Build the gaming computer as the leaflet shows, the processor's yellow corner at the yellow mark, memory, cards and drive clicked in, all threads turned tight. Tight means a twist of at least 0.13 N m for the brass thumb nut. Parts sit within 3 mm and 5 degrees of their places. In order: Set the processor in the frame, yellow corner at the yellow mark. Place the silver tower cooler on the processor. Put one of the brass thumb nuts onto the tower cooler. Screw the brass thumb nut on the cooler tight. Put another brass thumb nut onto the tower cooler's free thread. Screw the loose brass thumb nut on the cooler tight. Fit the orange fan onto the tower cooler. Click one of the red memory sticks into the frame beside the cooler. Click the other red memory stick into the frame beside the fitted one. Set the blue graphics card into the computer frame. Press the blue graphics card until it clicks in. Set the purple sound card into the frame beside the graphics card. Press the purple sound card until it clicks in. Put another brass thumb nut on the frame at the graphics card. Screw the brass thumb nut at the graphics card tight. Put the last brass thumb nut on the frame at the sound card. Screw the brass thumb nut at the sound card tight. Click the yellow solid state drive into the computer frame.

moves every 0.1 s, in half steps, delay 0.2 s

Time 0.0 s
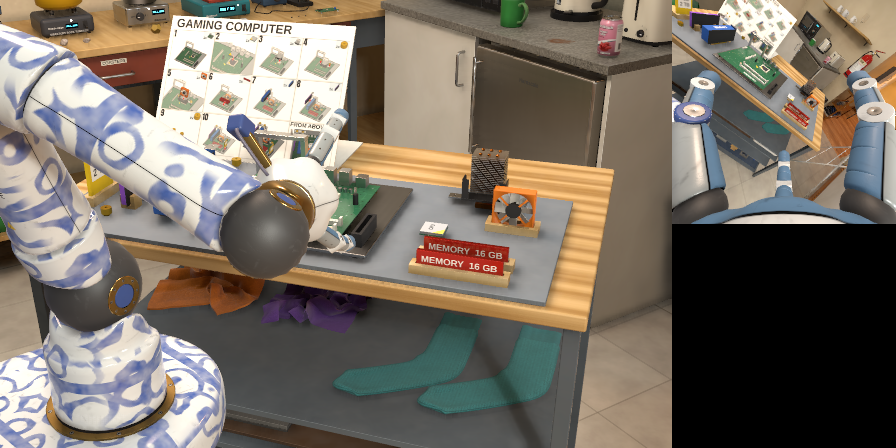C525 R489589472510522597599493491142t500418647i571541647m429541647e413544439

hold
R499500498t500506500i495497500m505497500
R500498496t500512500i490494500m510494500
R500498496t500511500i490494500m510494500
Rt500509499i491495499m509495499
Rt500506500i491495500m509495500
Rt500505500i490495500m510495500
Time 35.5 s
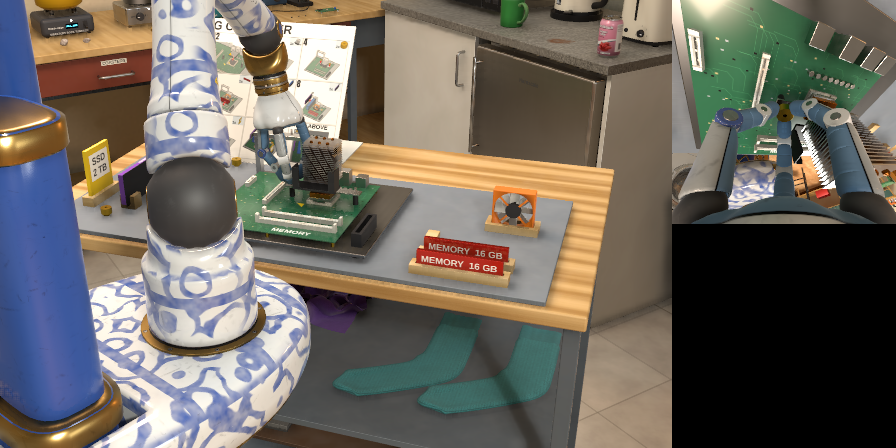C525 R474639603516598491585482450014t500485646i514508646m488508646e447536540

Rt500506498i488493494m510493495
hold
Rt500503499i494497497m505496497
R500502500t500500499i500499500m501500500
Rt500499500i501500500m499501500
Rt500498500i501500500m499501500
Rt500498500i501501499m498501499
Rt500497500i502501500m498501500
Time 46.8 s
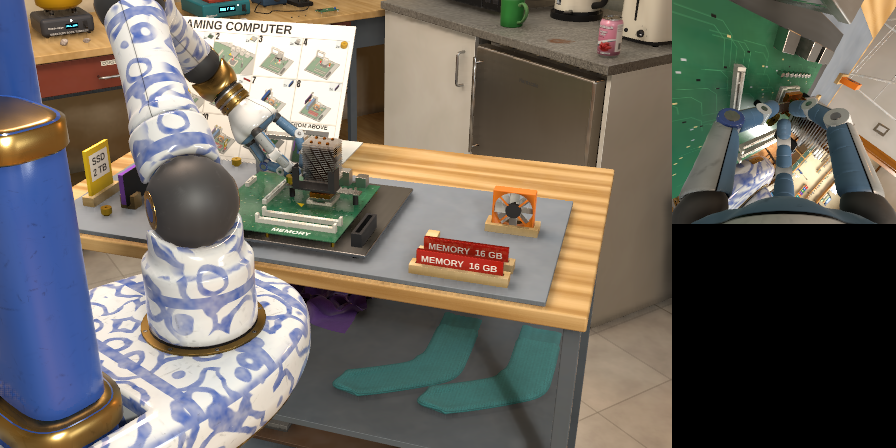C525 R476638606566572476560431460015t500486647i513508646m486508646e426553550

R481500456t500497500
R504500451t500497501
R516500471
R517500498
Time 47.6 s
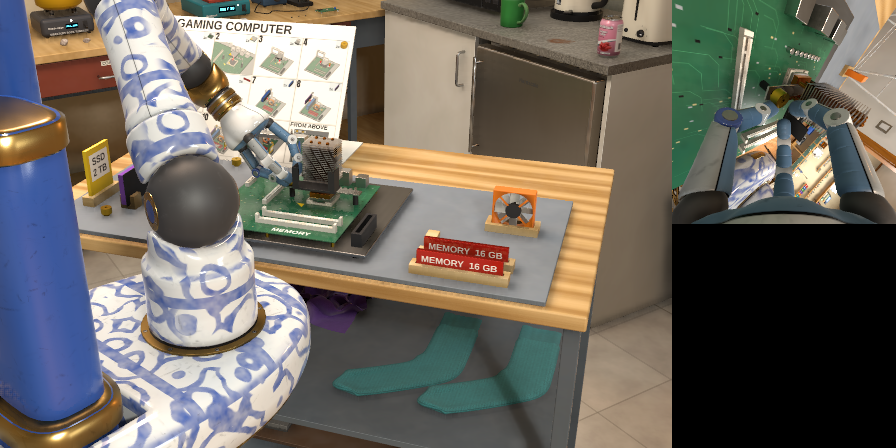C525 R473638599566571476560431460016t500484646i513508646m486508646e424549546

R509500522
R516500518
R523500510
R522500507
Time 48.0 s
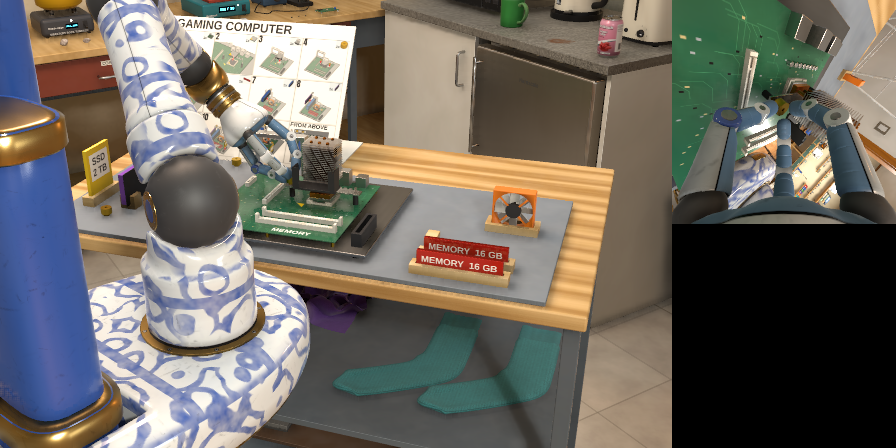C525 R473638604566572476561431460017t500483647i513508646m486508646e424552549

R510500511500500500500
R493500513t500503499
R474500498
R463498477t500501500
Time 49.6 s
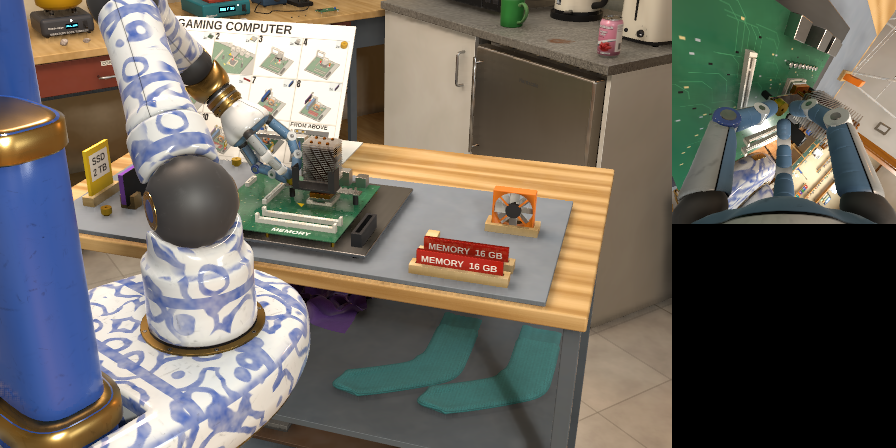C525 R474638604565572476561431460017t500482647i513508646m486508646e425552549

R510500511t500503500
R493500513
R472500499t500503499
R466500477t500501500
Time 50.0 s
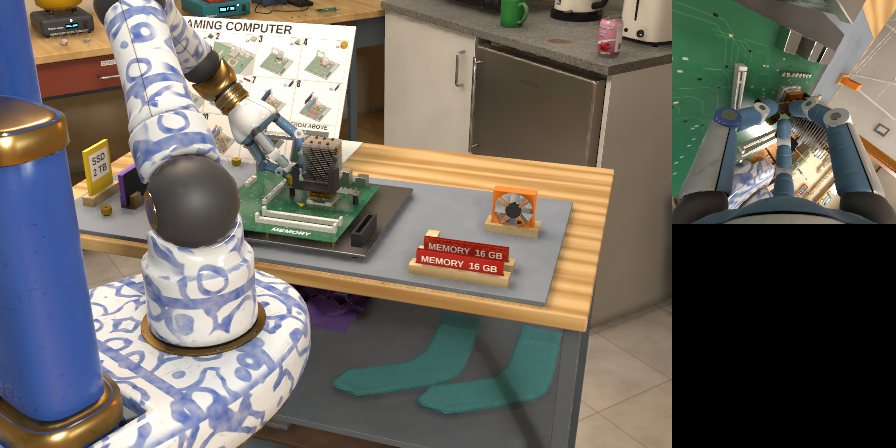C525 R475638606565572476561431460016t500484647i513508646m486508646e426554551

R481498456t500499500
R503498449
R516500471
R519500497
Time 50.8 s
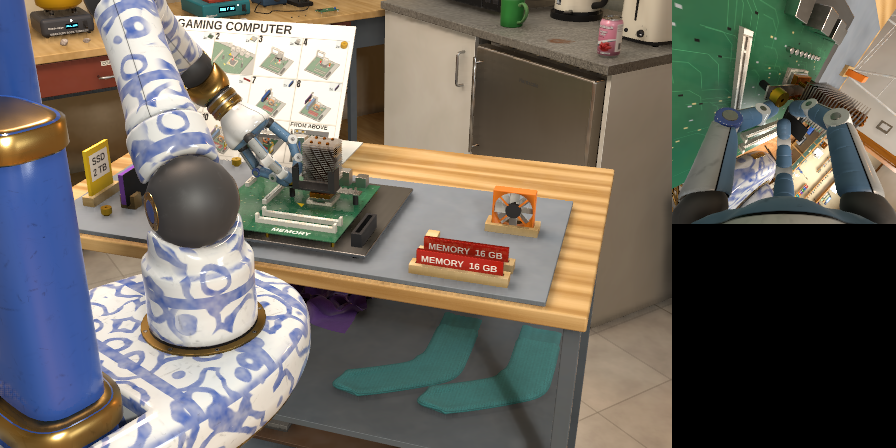C525 R473638600565572476561431460016t500484647i513508646m486508646e424550547

R511500521
R517500516
R522500511
R522500507t500502499
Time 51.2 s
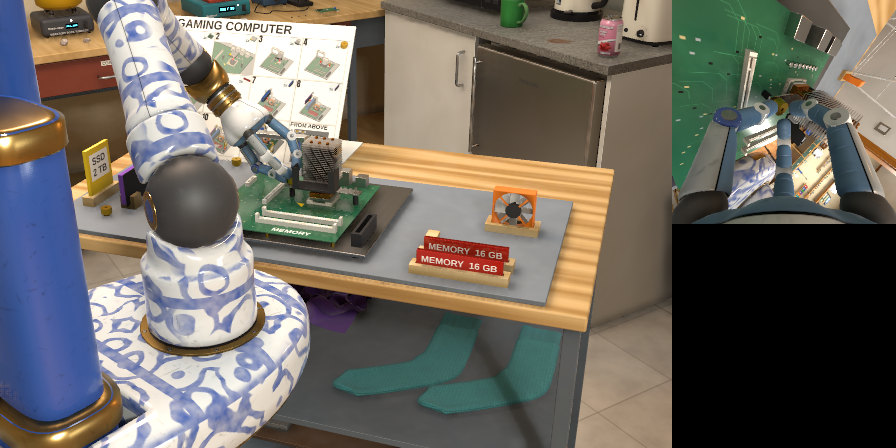C525 R473638604565572476561431460017t500482647i513508646m486508646e424552549

R510500511t500503499
R492500511t500504499
R471500497
R464500478t500500501
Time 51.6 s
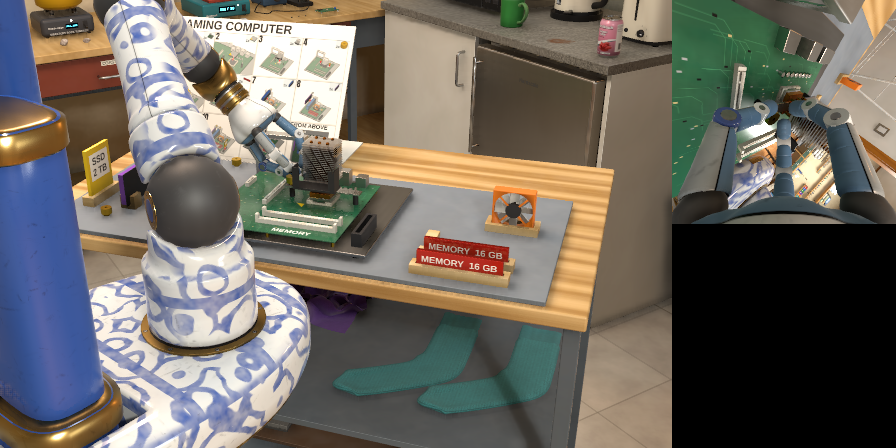C525 R476638606565572476561431460016t500484647i513508646m486508646e426553550

R481498456t500499500
R504498451t500499500
R516500471
R519500497
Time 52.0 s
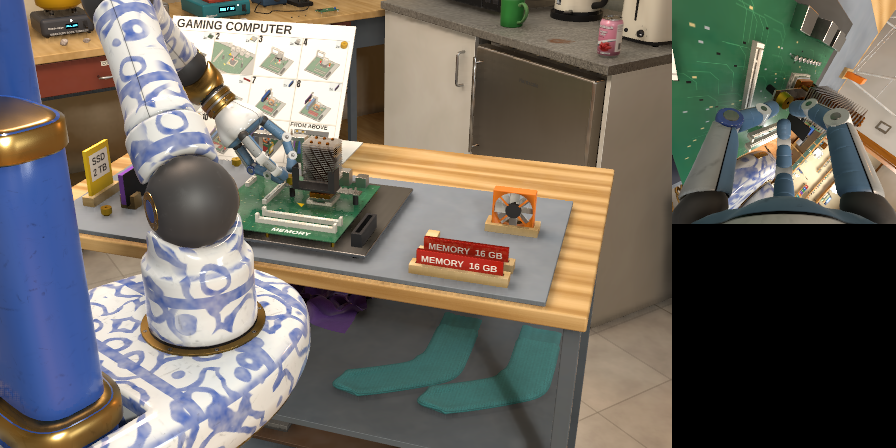C525 R471638599566572476561431460016t500484646i513508646m486508646e423549546

R507500514
R498500517
R496498522
R503498528
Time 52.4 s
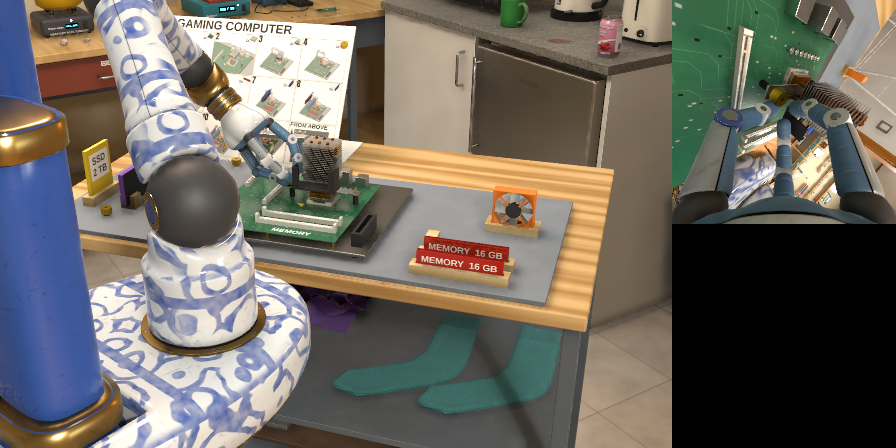C525 R473638599565572476561431460015t500485646i513508646m486508646e424549546

R513500525
R517502516
R521500509
R522500504
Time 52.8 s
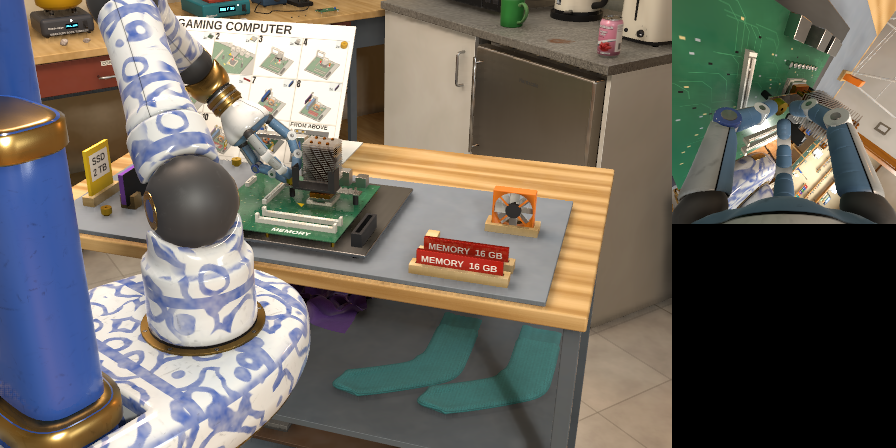C525 R473638604565572476561431460017t500483647i513508646m486508646e424552548

R518500500
Rt500503499
Rt500504499
hold
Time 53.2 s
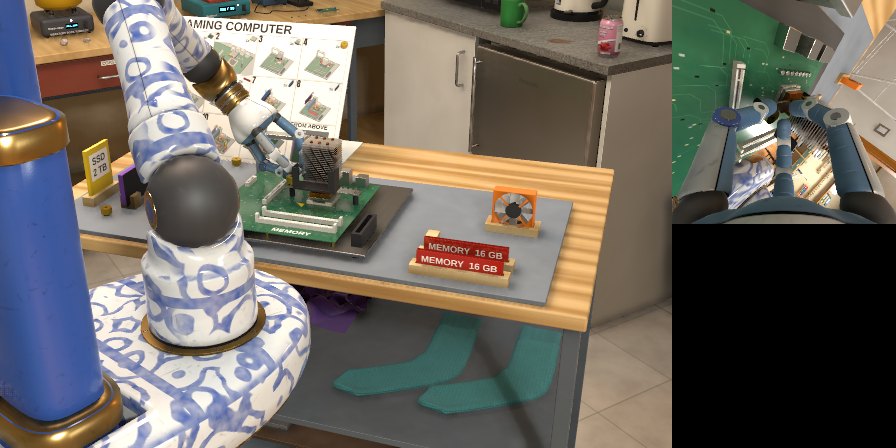C525 R476638605565572476561432460017t500482647i513508646m486508646e426552550

R501500497t500505498
R496502505
R486502503t500505498
R474500480t500504499
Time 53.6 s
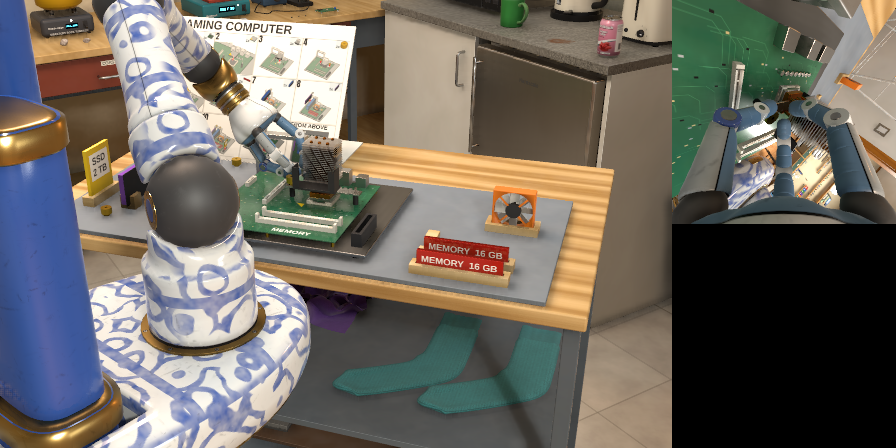C525 R476638605565572476561431460017t500483647i513508646m486508646e426552550

R469498458
R489500461t500502500
R508500489t500501500
R511502512t500498500
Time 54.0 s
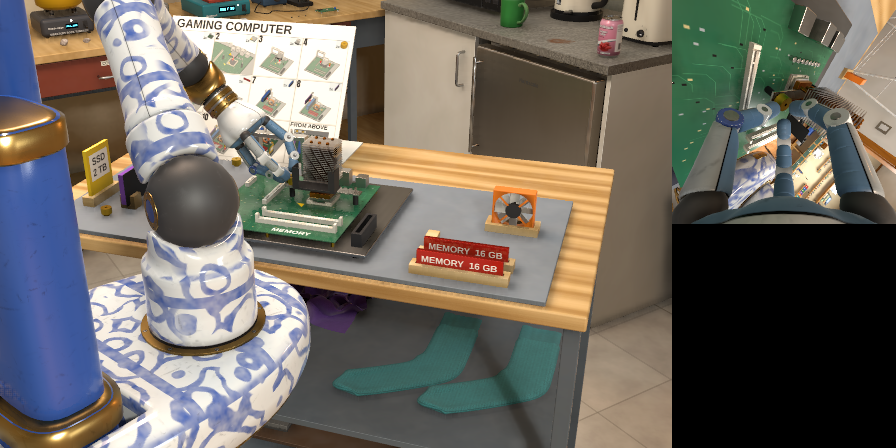C525 R471638600566572477561431460014t500487646i513508646m486508646e423550546

R508500520t500497501
R516500526t500496501
R520502521
Rt500498501
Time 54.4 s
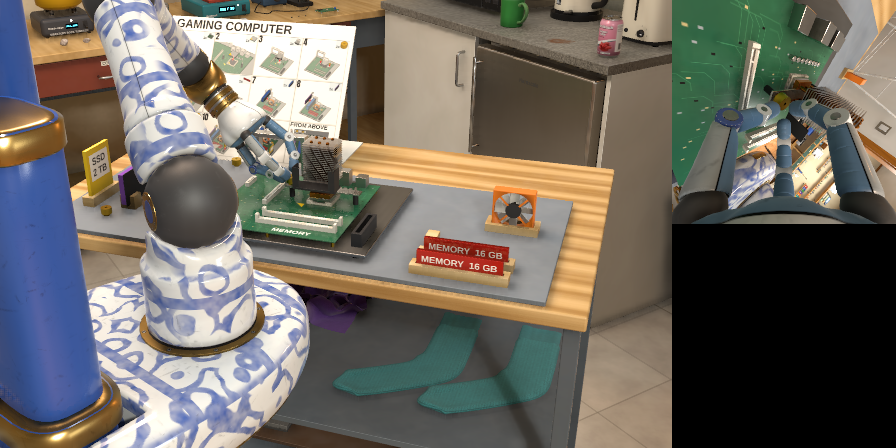C525 R473638603565572476561431460015t500485646i513508646m486508646e424552548

R507500501
hold
Rt500501500
R503500501t500502500
R496500505
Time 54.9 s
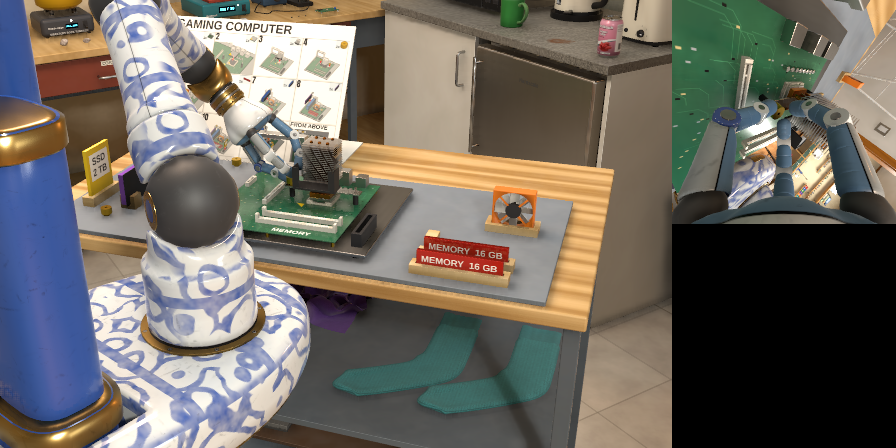C525 R474638605565572476561431460017t500482647i513508646m486508646e425552549

R488502502
R484502482t500502499
R485500463
R499498471
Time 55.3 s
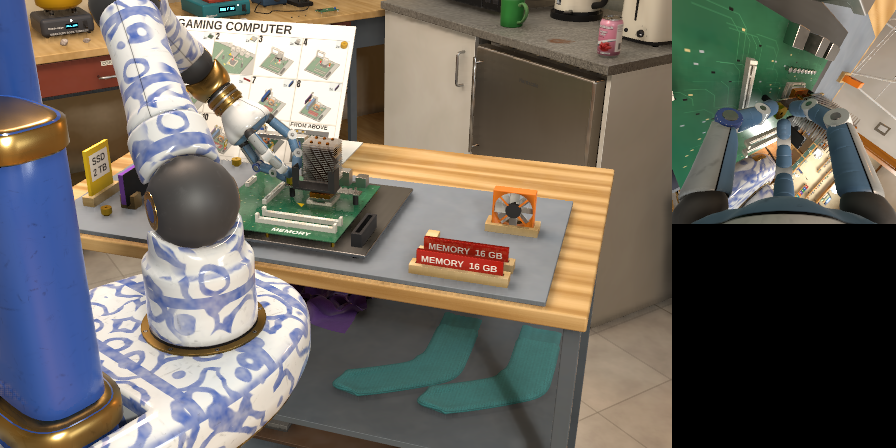C525 R472638604565572476561431460016t500484647i513508646m486508646e424552549

R511498494
R511500512t500499500
R508500520
R514500522
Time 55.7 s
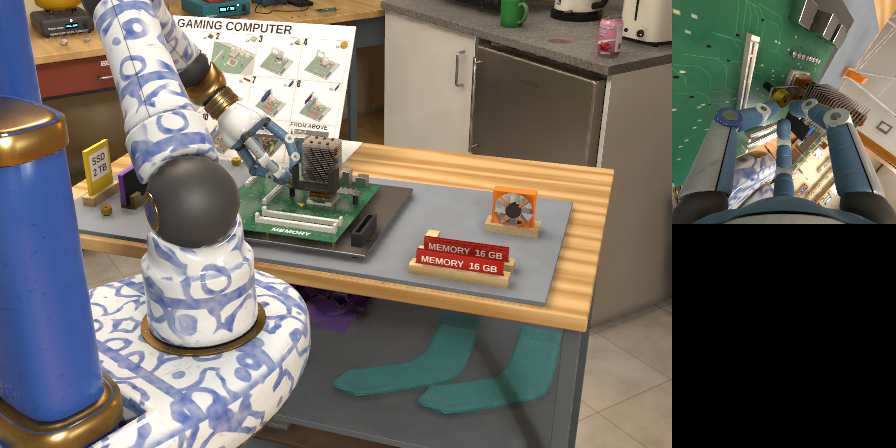C525 R472638601565572476561431460016t500484646i513508646m486508646e423550547

R516502518
R514500509
R508500503t500502500
hold
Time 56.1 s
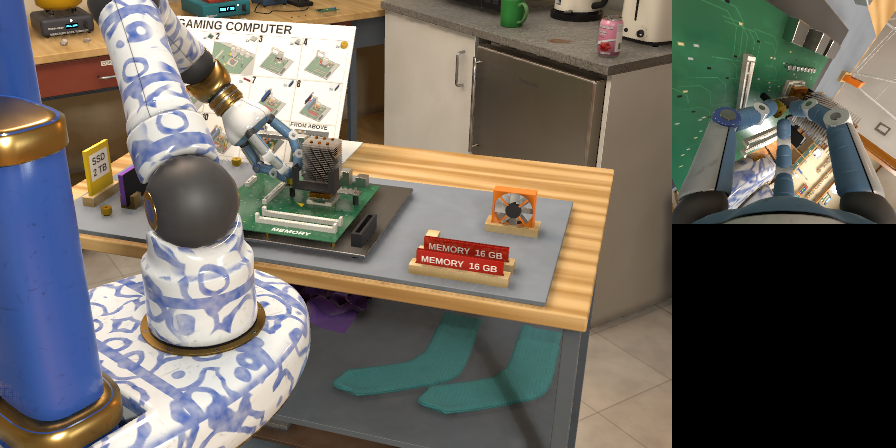C525 R474638604565572476561431460017t500483647i513508646m486508646e424552549

hold
Rt500503500
R502500499
R496500505
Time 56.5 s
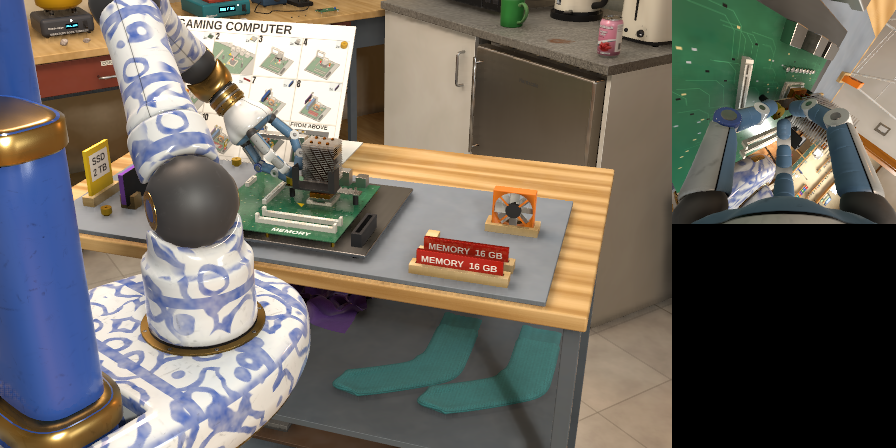C525 R474638605565572476561431460017t500483647i513508646m486508646e425552549

R488502499t500503499
R484502479
R486500464t500500499
R502498474
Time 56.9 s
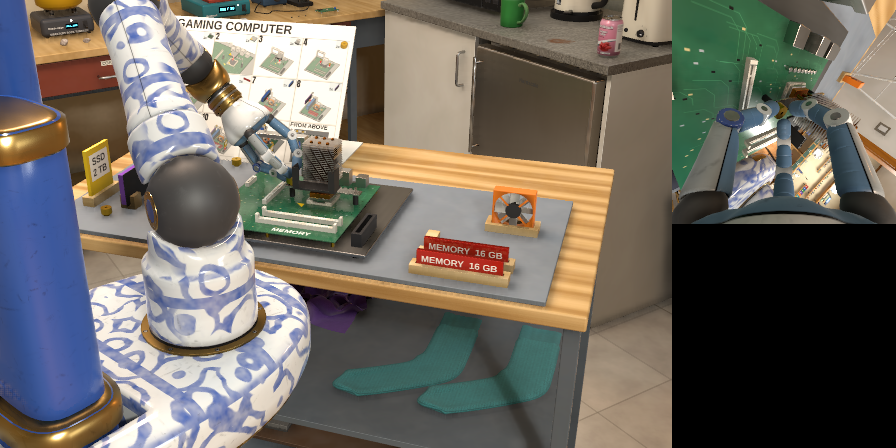C525 R472638603565572476561431460015t500485647i513508646m486508646e424552548

R512498496t500499500
R511500512
R508500520
R514500522t500499500
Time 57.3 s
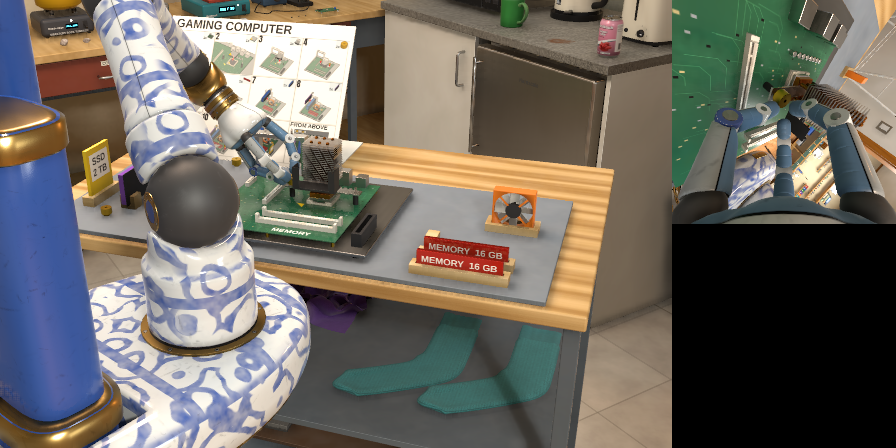C525 R472638601565572476561431460016t500484646i513508646m486508646e423550547

R518502518
R514500509
Rt500502500
hold
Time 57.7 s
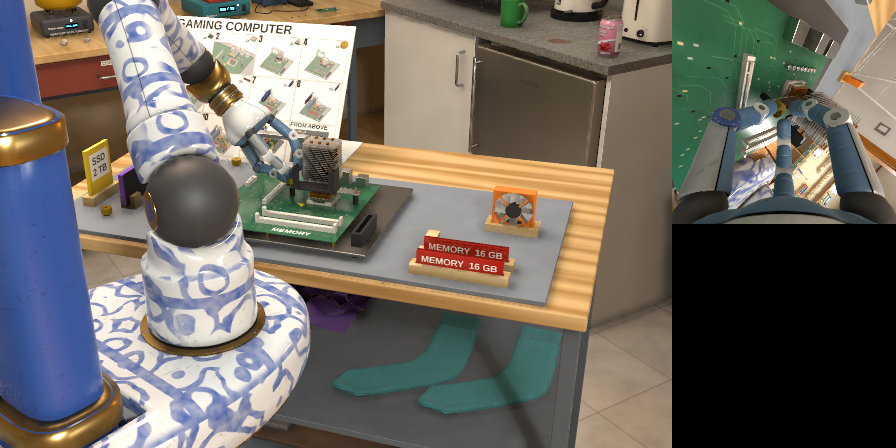C525 R474638604565572476561431460017t500482647i513508646m486508646e425552549

Rt500503500
R503500501
R496500505t500503499
R488502502t500503499
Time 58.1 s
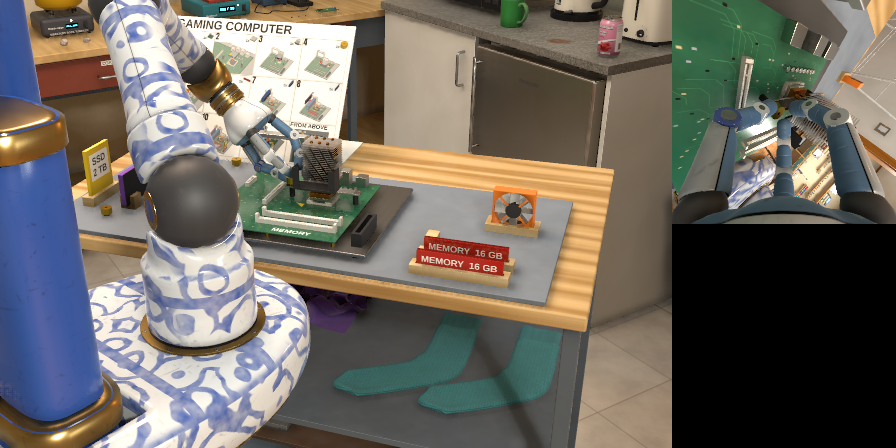C525 R474638605565572476561432460017t500482647i513508646m486508646e425552549

R483502480t500503499
R487500462t500501500
R502498474t500499500
R514498497
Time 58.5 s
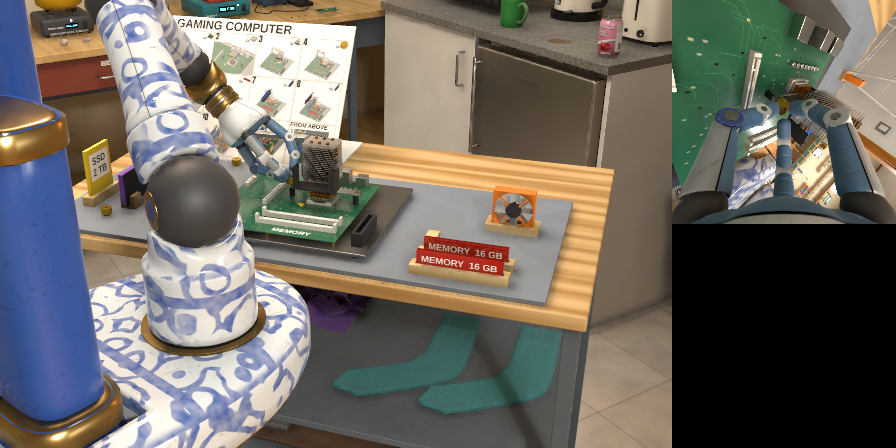C525 R471638601566572476561431460015t500486646i513508646m486508646e423551547

R513500511
R510500519
R515502524
R519502519
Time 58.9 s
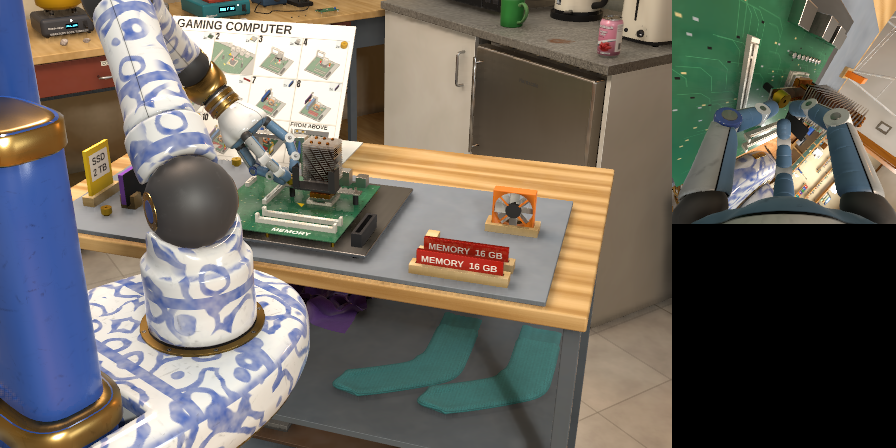C525 R472638602565572476561431460016t500484646i513508646m486508646e424551548

hold
Rt500502500
hold
Rt500504499
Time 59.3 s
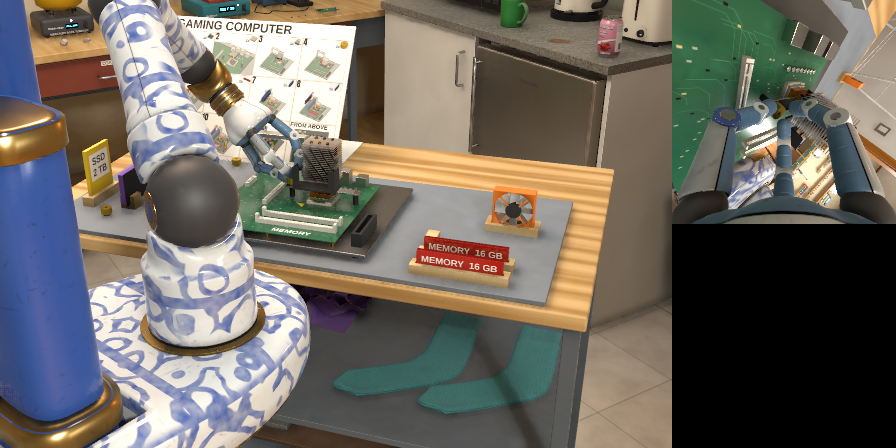C525 R474638604565572476561432460017t500482647i513508646m486508646e425552549

R504498498504502498500t500499499i504503500m496502500
R498490501511504499500t500497499i506503500m495503500
R492482502524508499500t500497499
R491484496543516500500t500498499
R493492490557520502500t500499500e492448446
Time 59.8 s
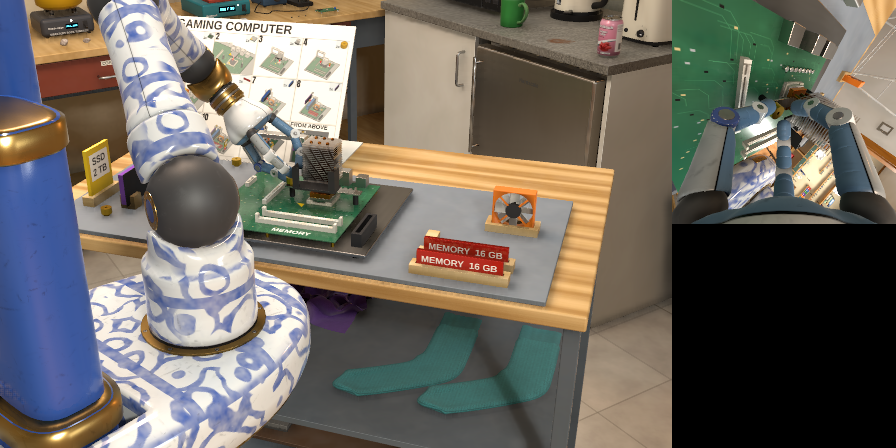C525 R474637605565573479560434455024t500480647i517510646m483510646e424550547

R497498486561522504500e492448441
R498500483556520507500e477464444
R498500488541516505500e469482458
R498498492525510505500e473494474
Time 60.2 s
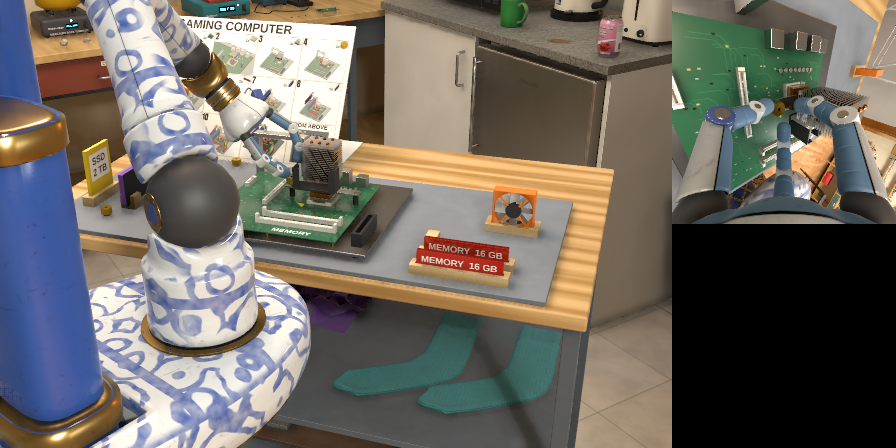C525 R472636603562579500552459425028t500478646i519511646m481511646e421540535

hold
R500500500503502501500
R500500500
hold
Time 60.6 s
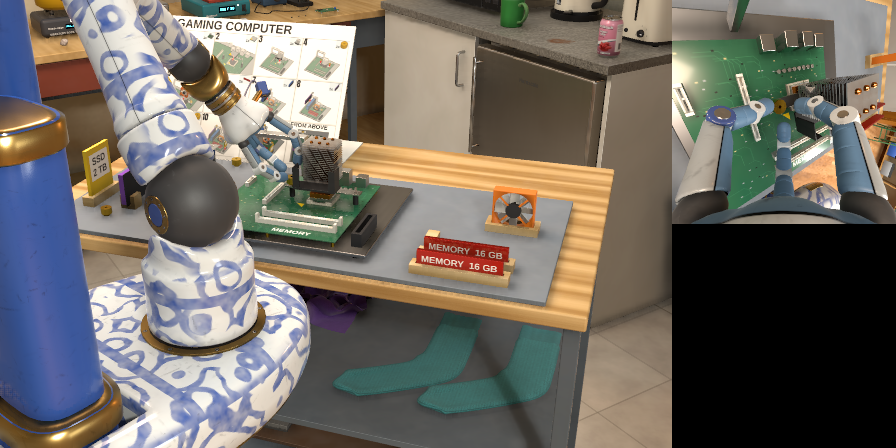C525 R472636602560580509548474416028t500478646i519511646m481511646e417540532

R502502499500496500500
R504512503500490500500e490506498
R506518503500484500500e484510499
R511520503500482500500e487508500
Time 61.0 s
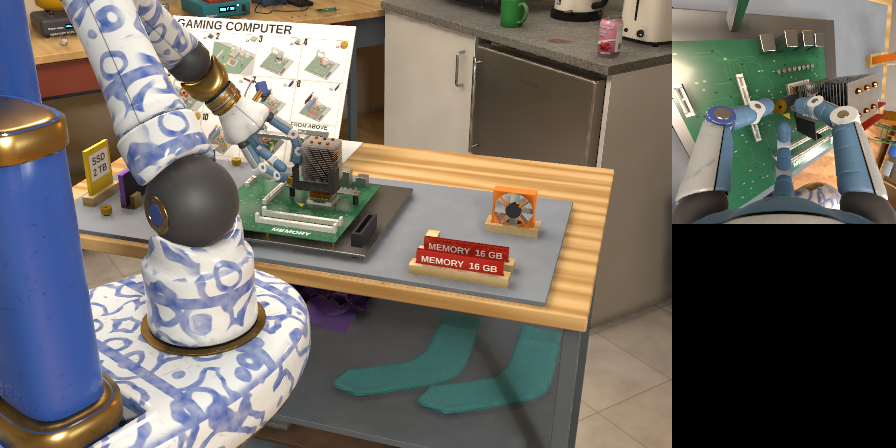C525 R472636602560580509548474416028t500478646i519511646m481511646e417539532

R512518501502484499500
R509510500
hold
hold
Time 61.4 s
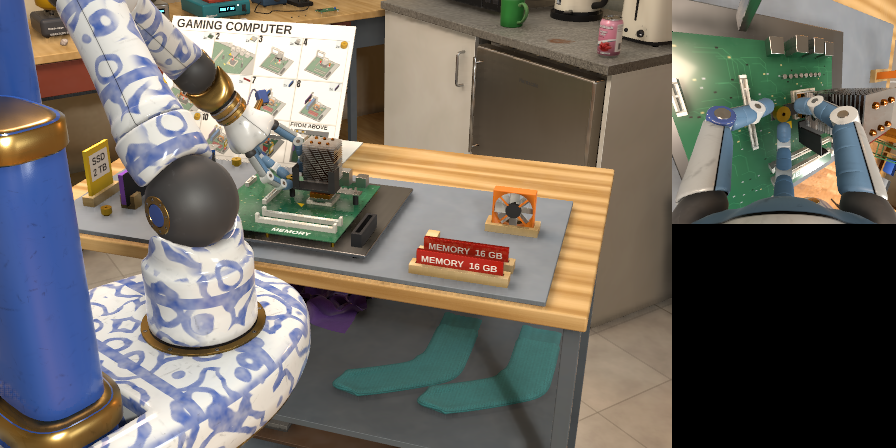C525 R474640603558579516557474422028t500478646i519511646m481511646e414541532

Rt500501500m501500500
R502500499498498501500t500505500i496498500m504498500
hold
Rt500505500m504498500
Rt500499500i496498500m501500500
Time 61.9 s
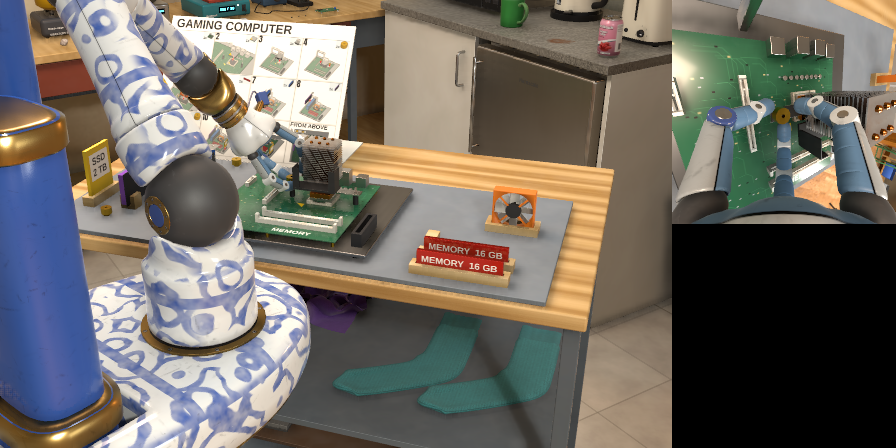C525 R475640603558580517559474424023t500481646i518510646m483510647e415541532

Rt500499500
R500502500i496498501
R500502500i496498500
Ri495498500
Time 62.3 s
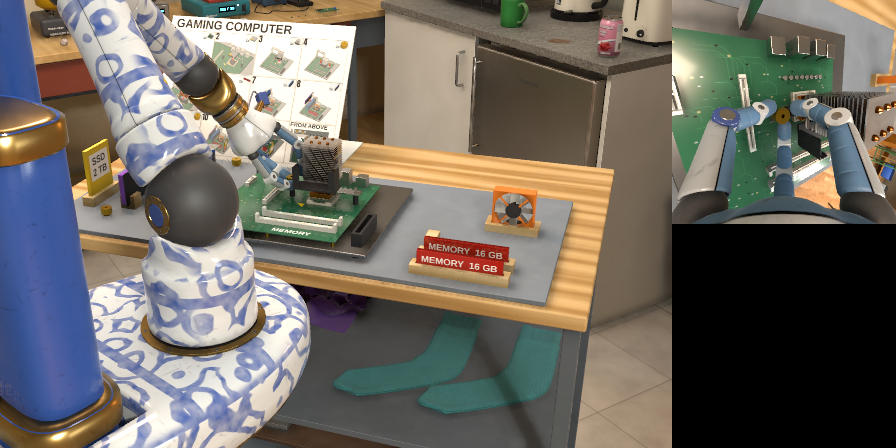C525 R475640603558580517559474424020t500481647i514508646m484510647e415541532

Rt500503499i496498498m503497498
Rt500507497i492495495m509494496
Rt500510495i488493492m513492493
Rt500511495i486492491m514491492
hold
Ri487494493
Rt500512495i486493492m516491491
Rt500513493i485493491m518489489
